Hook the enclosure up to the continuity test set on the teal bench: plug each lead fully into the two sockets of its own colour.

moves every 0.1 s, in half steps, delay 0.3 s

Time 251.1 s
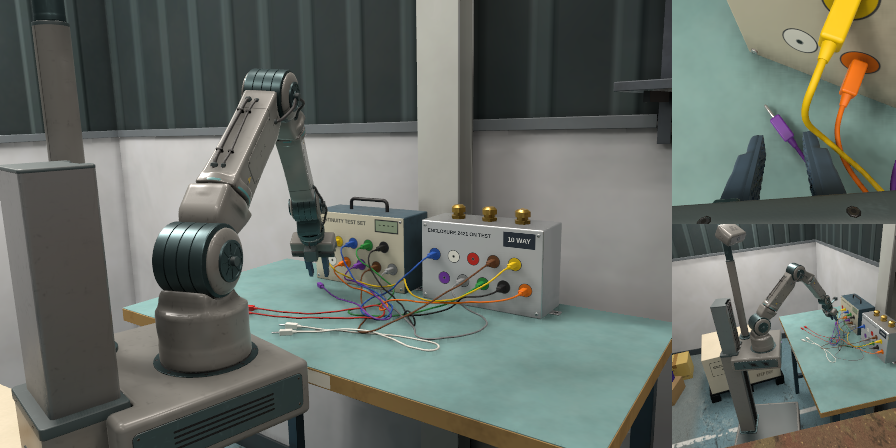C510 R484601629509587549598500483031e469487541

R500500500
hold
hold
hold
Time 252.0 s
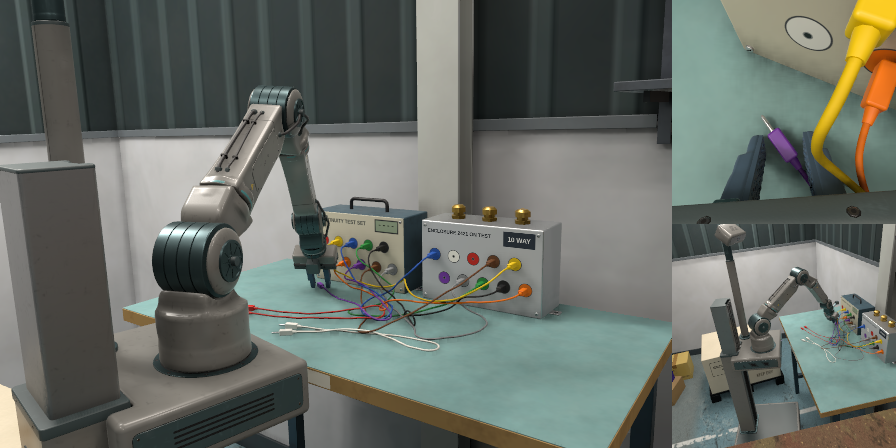C510 R485608633509587549599499483031e470493546

hold
R500500500500500500500
hold
hold
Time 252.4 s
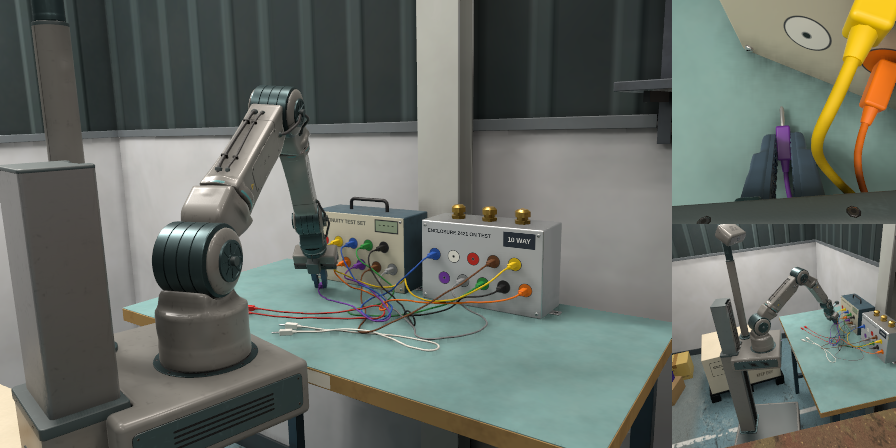C510 R485608633508587549599500483011e470493546

hold
R497476488
R495450474
R497426460500502500500
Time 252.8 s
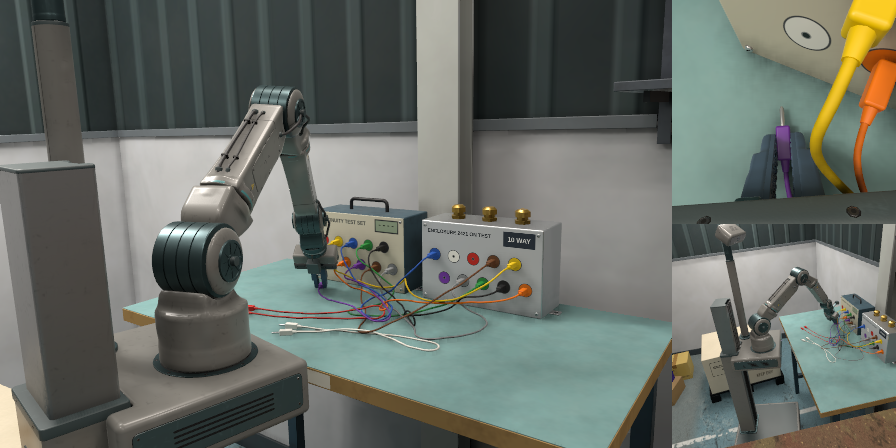C510 R485608633508587549599500483011e470493546

R504410452500504500500
R515400445500506500500
R525398438498510501500
R543408430498514501500
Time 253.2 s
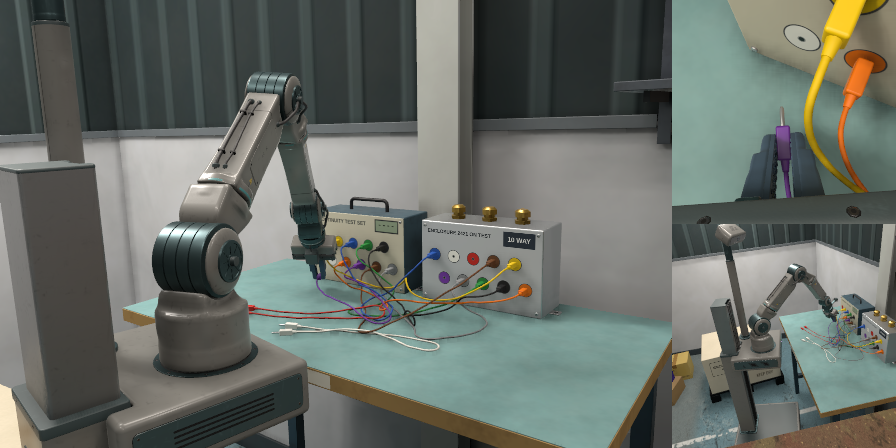C510 R484599628509587549598500483011e469485539

R561426422500516500500
R579450418500518500500
R590472417500520500500
R597488418498522501500
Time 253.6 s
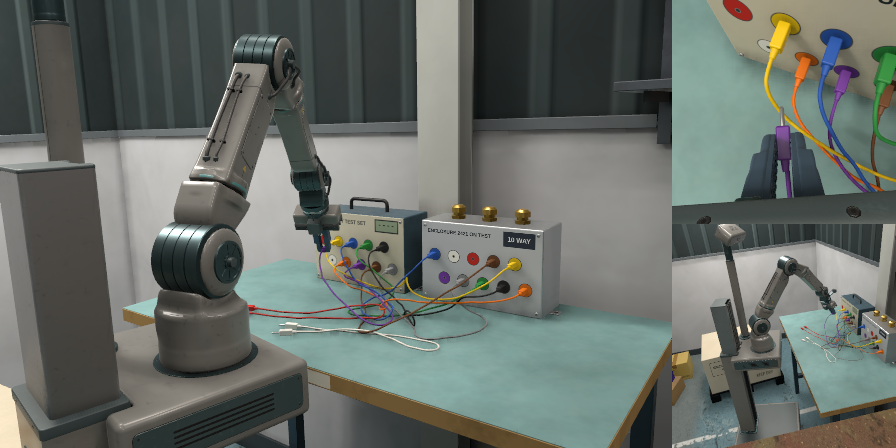C510 R490577614512587548597500475011e468470521

R602496420500522500500
R605502421500522500500
R607506427500522500500
R610512443500520500500
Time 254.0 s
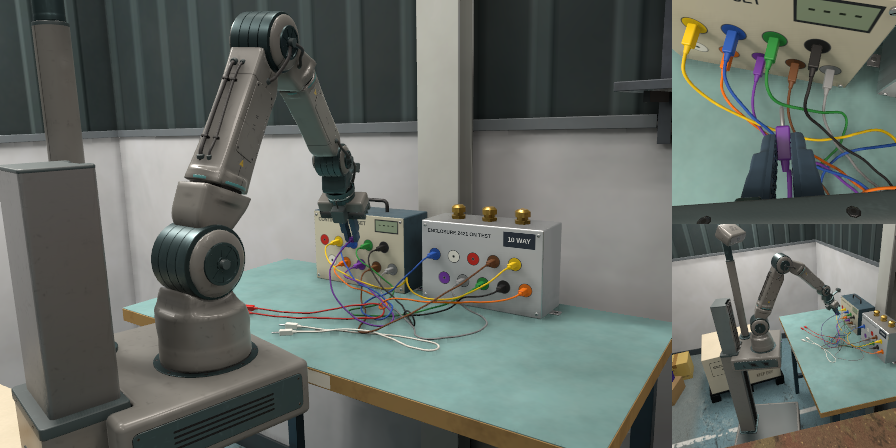C510 R509570597519587546592500461011e471465507

R614520461499520498500
R609540488499516498500
R595556510500512500500
R562574516500508500500
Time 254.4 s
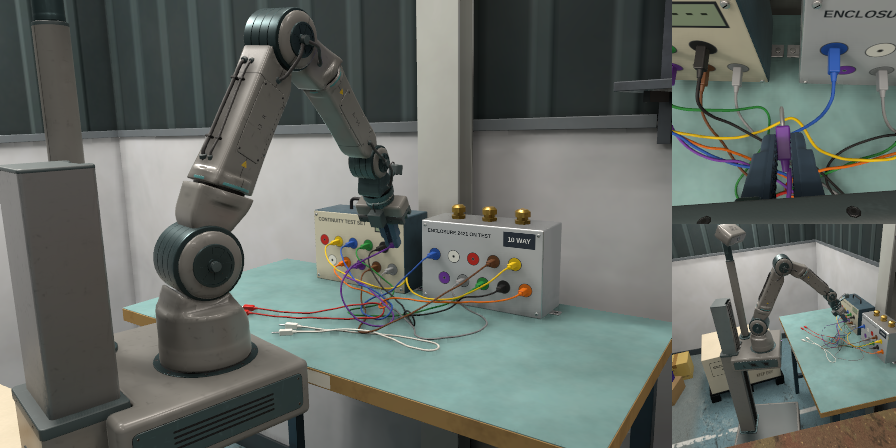C510 R533571582526587543585501447011e479466501

R529582511
R508570507
R502550505
R499526503
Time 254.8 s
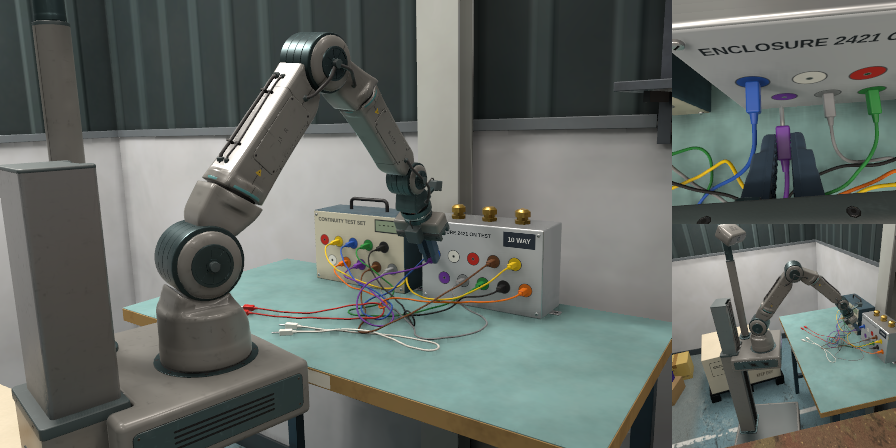C510 R553583582530587539579501439011e492475508

hold
hold
hold
R503496501
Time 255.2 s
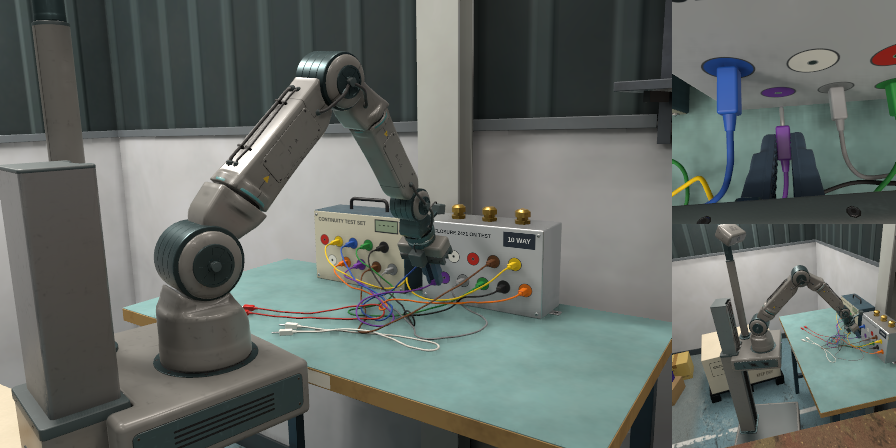C510 R555594584530587540579500439011e497481513

R504492505
R507496510
R511504515
R513504514
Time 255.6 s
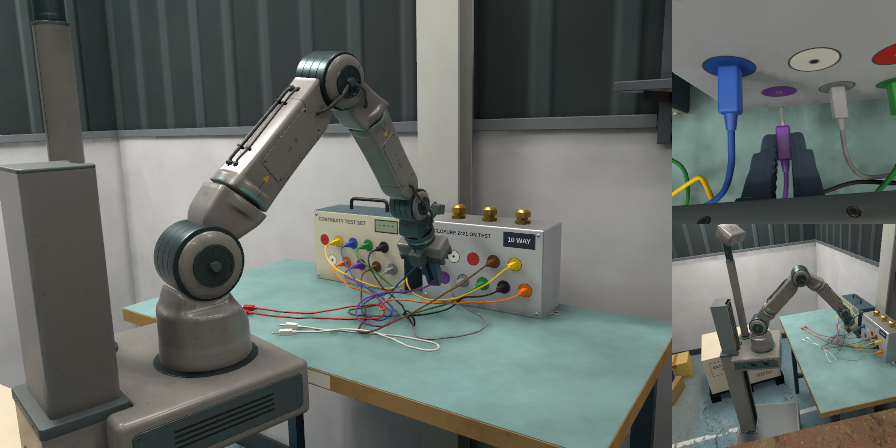C510 R555594584530587539579500439011e497481513

R509500511
R505498506
hold
R503498501501502497500
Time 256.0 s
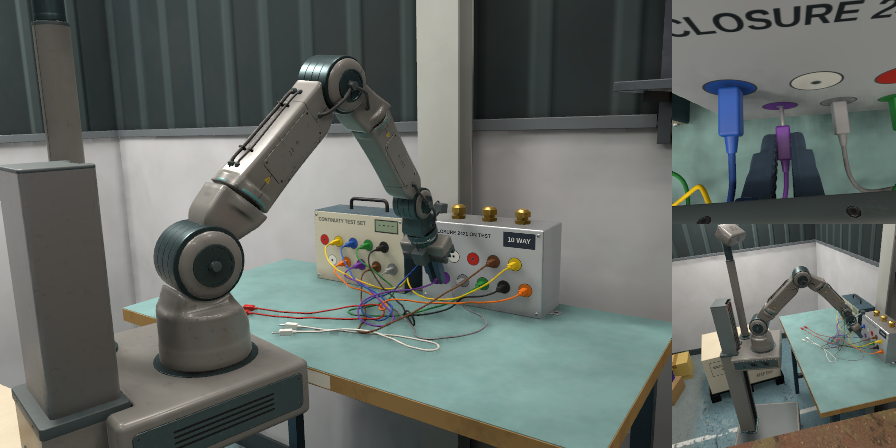C510 R557594586530587539579500439011e498483515

hold
hold
R508498507
R514498516
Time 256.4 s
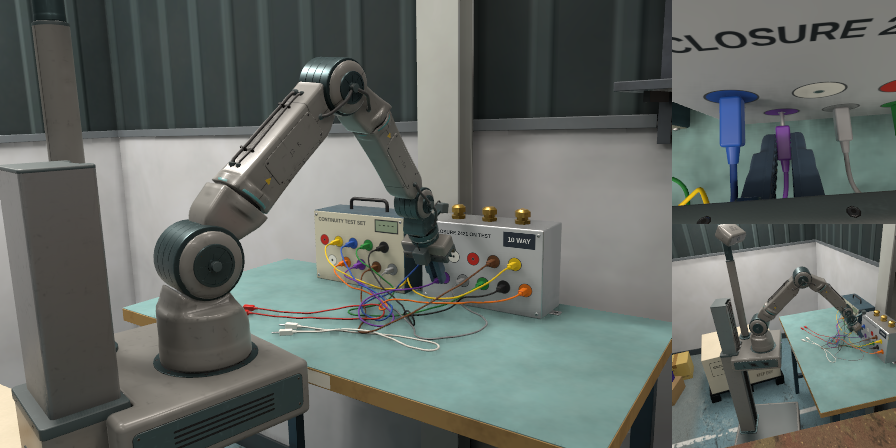C510 R557594587530587539579500439011e498484516

R518500520
R517500519
R514500516
hold
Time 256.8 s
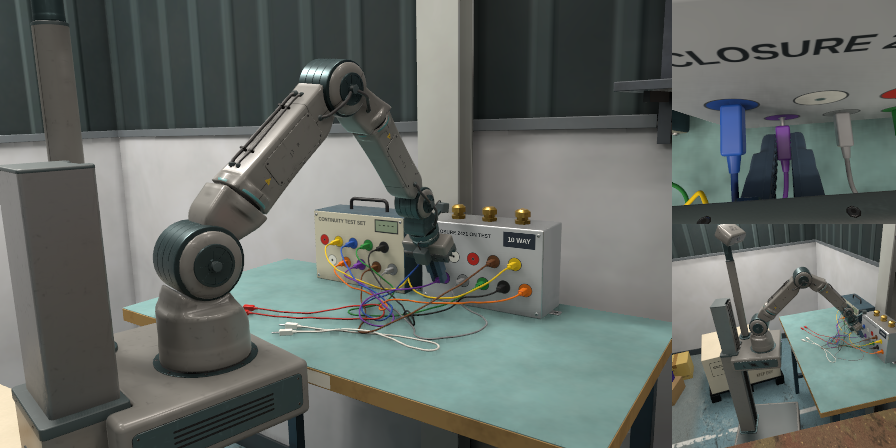C510 R558594589531587539579500438011e498485517

hold
R506500504
R501500497
R498500496
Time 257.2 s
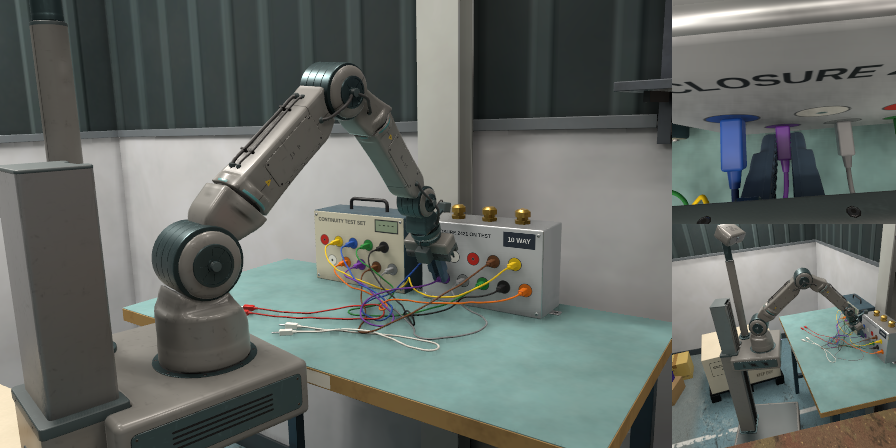C510 R559594590530587538579500438011e499486518

hold
hold
R499498498500500500510
R500498500500500500509
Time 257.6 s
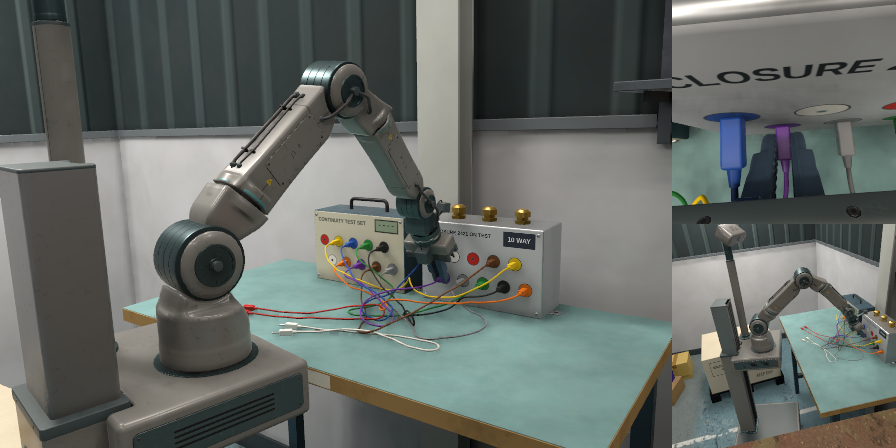C510 R559594590531587539579500438011e499485517

hold
R498500501
hold
hold
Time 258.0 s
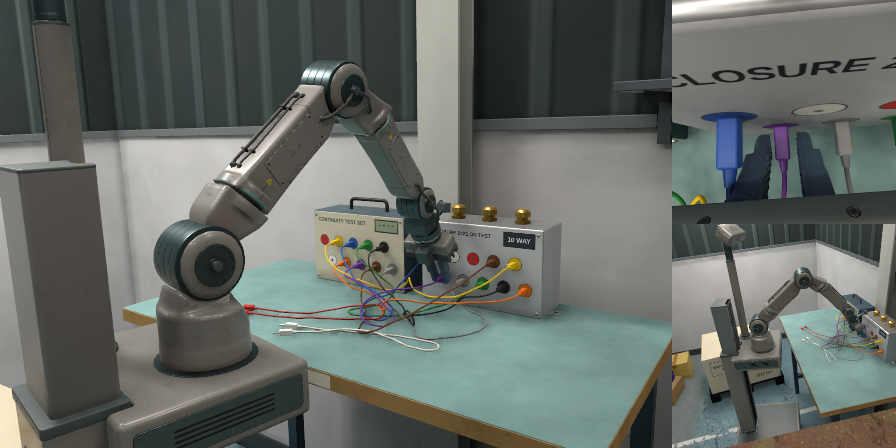C510 R559594589531587539579500438020e499485517

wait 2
R491476491
R480452480500496500504
R462434480500486500500
R446430487500476500500
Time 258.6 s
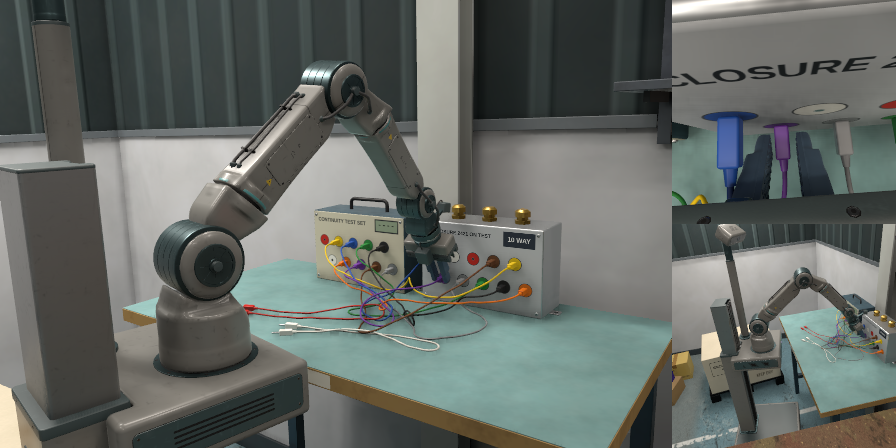C510 R559594589531587539579500438020e499485517

R437438496500466500500
R419448502501458502500
R391456508503448501500
R385470504503442501500
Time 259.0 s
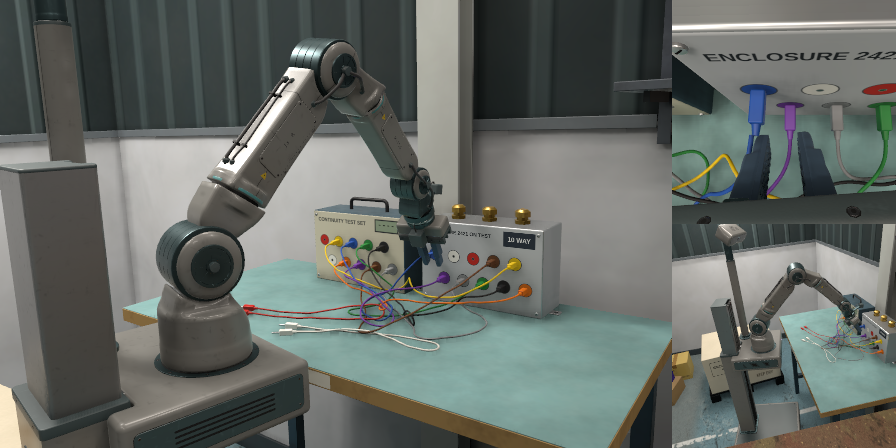C510 R552582584527587542585499447022e495476507

R384486500501438502500
R380492497501438502500
R376496497501440502500
R376500497501440502500
